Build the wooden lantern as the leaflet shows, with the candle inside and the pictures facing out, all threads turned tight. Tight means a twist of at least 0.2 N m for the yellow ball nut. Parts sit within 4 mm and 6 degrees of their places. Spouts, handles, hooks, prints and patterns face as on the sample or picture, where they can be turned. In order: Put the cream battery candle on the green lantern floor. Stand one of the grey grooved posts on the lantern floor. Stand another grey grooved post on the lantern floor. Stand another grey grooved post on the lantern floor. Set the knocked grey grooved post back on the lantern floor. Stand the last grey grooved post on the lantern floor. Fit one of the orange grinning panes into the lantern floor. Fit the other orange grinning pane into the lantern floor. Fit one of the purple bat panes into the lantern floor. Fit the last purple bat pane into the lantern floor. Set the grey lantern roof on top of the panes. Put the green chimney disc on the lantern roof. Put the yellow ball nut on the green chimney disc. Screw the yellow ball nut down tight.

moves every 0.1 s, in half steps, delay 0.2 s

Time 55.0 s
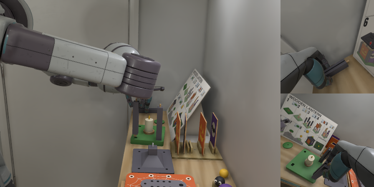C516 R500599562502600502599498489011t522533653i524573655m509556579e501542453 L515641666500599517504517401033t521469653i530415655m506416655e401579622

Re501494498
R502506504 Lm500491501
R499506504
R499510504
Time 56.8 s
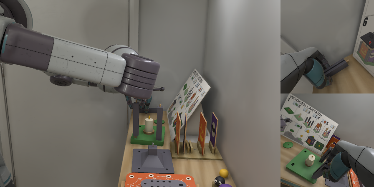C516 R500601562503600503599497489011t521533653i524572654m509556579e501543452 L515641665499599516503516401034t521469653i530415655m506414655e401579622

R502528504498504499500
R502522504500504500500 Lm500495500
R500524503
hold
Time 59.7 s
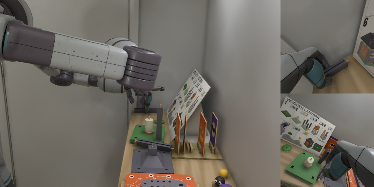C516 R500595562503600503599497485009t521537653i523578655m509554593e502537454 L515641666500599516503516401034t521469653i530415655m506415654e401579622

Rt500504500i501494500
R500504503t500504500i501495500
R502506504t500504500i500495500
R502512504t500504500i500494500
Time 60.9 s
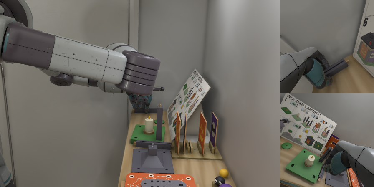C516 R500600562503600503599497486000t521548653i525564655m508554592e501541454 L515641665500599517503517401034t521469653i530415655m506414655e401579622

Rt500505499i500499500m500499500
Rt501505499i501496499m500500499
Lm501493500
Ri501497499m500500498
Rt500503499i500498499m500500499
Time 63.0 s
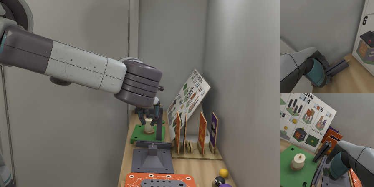C516 R514618550500600500598500478008t521538653i524578655m508554593e502546444 L515641665499599514502514401023t521466653i530422655m506422654e400578623

R501548498 Lm500507497
R500526500 Lt503477493i500515495m500508497
R498512499
hold
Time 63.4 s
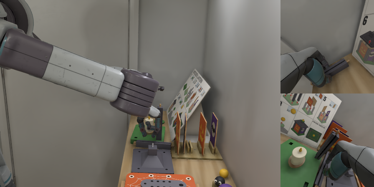C516 R515631550500600500597500477008t521538653i524578655m508554593e499553443 L515642665499599513502513401020t521463653i529423655m506422654e400578623

Rt501501501
hold
Rt500501500
hold
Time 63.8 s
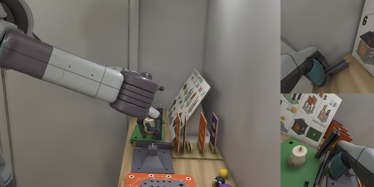C516 R514632550500600500597500478008t521538653i524578655m508554593e499554443 L515641665499599513502513401020t521463653i530423655m505422654e400578623

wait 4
R501498498
R500498497
hold
hold
R500502500
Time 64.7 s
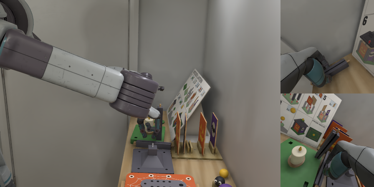C516 R514631549500600500597500477007t521539653i524578655m508554593e499554443 L515641665499599513502513401020t521463653i530423655m505422654e400578623

R500512497
R500522497e498506503
R497526498500502500500e496508505
R492520501
R480516503
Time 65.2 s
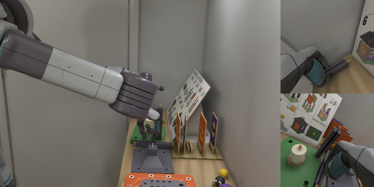C516 R514634549500600500597500477007t521539653i524578655m508554593e499555443 L515642665499599513502513401020t521463653i530423655m505422654e400578623

R468516503499498502500i500499500
R460518503498496503500
R459516502498492503500i500495499
R455516496499490504500i501493498e499506494
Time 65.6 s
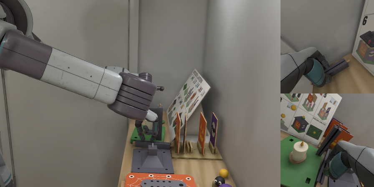C516 R510635549501600500597499477009t521539653i523582656m508554593e498556444 L514642665499599513502513401020t521463653i530423655m505422654e400578623

R453518492501488506500i501492498e501504488
R454516491501486506500i501492498
R454514491499486504500i501493499
R459510492499488504500
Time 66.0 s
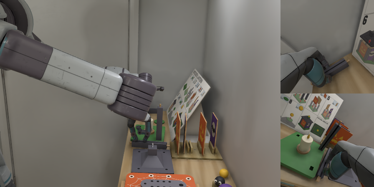C516 R503635549502600500599498483008t521539653i523580655m508554593e498556444 L514642665499599513502513401020t521463653i530423655m505422654e400578623

R466500495499490504500
R480488497
R494474498i499501500
R500478500i499504501e506482499
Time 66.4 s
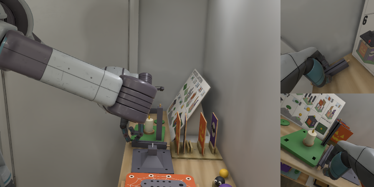C516 R495636548501600500600499492005t521539653i524574654m508554593e498557441 L514642665499599513502513401020t521463653i530423655m505422654e400578623

R500490500i499504501
hold
Ri500502500
Ri500501500
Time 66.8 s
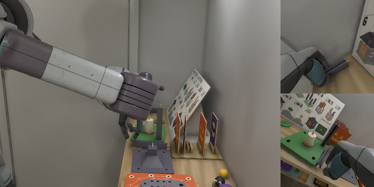C516 R494632548500600500600500493006t521539653i524577655m508554593e499554441 L515641665499599513502513401020t521463653i530423655m505422654e400578623

Lt502477493
hold
hold
R519502502500504500500
R539504504500510500500
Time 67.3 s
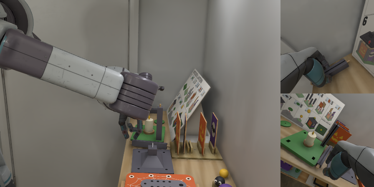C516 R494632548500600500600500493007t521539653i524578655m508554593e499554441 L515641665499599513502513401020t521463653i530423655m505422654e400578623

R552504507500514500500
R554506508500514500500e499498512
R554504508500514500500e500494513
R551504508500514500500e499498514
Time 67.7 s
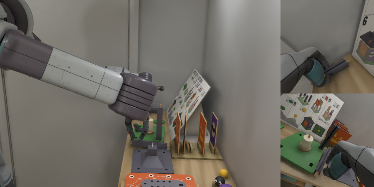C516 R502633549500600500599500485007t521539653i524578655m508554593e498555442 L515641665499599513502513401020t521463653i530423655m505422654e400578623

R534512505500510500500
R519518502
R507520500501502498500
R503520500
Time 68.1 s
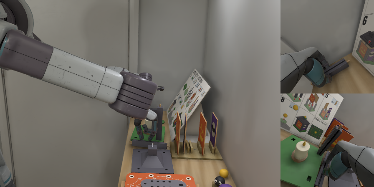C516 R511635550499600499597501477007t521539653i524578655m508554593e498555444 L515642665499599513502513401020t521463653i530423655m505422654e400578623

R498520499
hold
Rt501499500i500503501
hold
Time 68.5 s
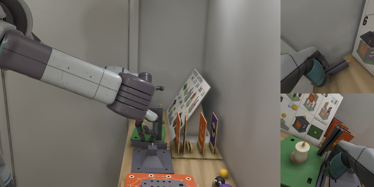C516 R512635550501600500597499476006t521539653i524576654m508554593e498556445 L514641665499599514502514401020t521463653i530423655m505422654e400578623

R498518499
R498514499
R497508498i499504502
R493508500t501499501
R487510500i499504501
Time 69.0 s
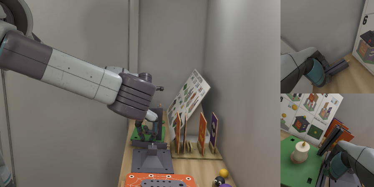C516 R512635550501600500597499476006t521539653i524576654m508554593e498556445 L514642665499599513502513401020t521463653i530423655m505422654e400578623

R478510499
R471512498t500501500e496504505
R468512499i500499500
R468514499i501496499
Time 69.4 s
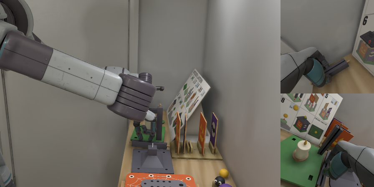C516 R510635551501600500597499477010t522538654i523582656m508554593e497557445 L515642665499599513502513401020t521463653i530423655m505422654e400578623

R477514500i501495499
Ri501493499
R493512500i501493499
Ri500494499
